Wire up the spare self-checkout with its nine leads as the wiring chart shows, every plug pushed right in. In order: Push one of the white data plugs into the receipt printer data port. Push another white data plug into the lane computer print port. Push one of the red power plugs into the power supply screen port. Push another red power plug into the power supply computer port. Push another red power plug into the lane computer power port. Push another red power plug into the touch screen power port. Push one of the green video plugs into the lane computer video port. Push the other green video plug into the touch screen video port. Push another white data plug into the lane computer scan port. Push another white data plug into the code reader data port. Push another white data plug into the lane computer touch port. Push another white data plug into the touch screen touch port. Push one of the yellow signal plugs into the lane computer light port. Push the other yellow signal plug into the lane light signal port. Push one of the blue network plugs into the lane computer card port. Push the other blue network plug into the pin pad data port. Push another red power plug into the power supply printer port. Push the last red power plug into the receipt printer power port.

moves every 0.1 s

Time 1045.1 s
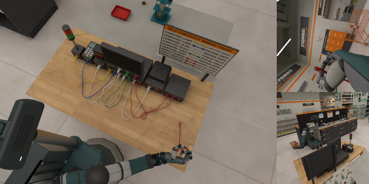C569 R565732264551450570582502442001t519534607i520556608m507545562e460693232

R490514539480500503500
R490514539480500503500t502509496
R490514539480499502500
R491515539480498502500
R493516540480498503500t501511495i501489493
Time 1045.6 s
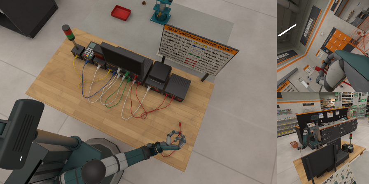C569 R560741284552480583582485445001t519534607i520556608m507545562e456692237

R497517541480497504500t501513493i501488491
R500517542481496506500t502514492i502487491
R503519542482495507500t502516491i503486490
R505520542482495508500t502518490i503484489
R506521541482495508500
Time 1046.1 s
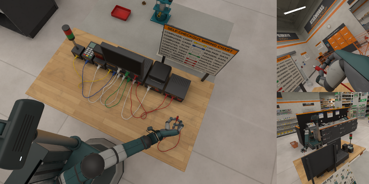C569 R561752305546513588587477457001t519535607i519556608m507545562e455693243

R506523538483495510500
R506526532485495512500
R506529524488497515500
R507531515491498518500
R506532509493500519500
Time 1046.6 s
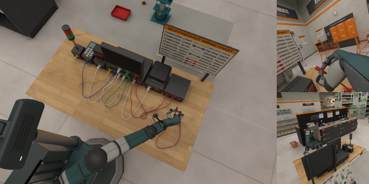C569 R564767320533543584594490468000t519535607i519556608m507545562e458697249

R505532507493501519500
R505532505493501519500
R506532505494502519500
R506532505494503519500
R506532505493503519500
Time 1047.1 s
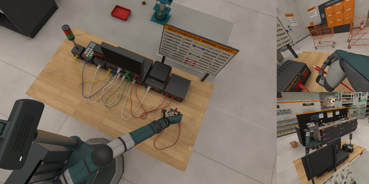C569 R566785323517561577592518465000t519535607i519556608m507545562e463705253

R506531506493502518500
R506530507494502516500
R508526512496501511500t501516491i503485490
R510522516497500507500t501514492i503487491
R510517517t501516491i503485490
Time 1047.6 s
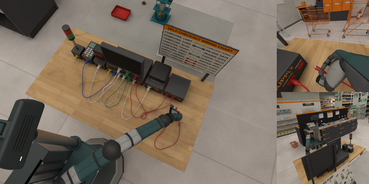C569 R569800329503571571584536460000t519535607i519556608m507545562e471720259

R508512515500499501500t502517489i504484488
R504505509t501516491i503485490
R501501503t501514492i503487491
Rt500510495i502490494
R500500500t500508496i501492495
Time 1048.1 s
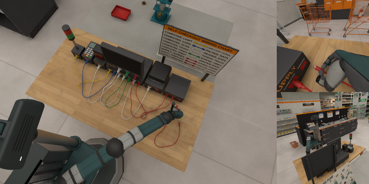C569 R571803333502571571584537461001t519535607i519556608m507545562e473727261

hold
hold
R498498498501500497500
R496497497503499495500
R493495495505499491500
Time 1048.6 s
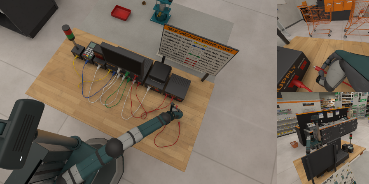C569 R570802333504569572586534462001t519535607i518556608m507545562e472724260

R491494493507499488500
R489492492508500486500t501509495i502491494
R488492491509500485500t501511494i503489493
R487492491509499484500t501512493i503488492
R487492492508499484500t501514492i503487491
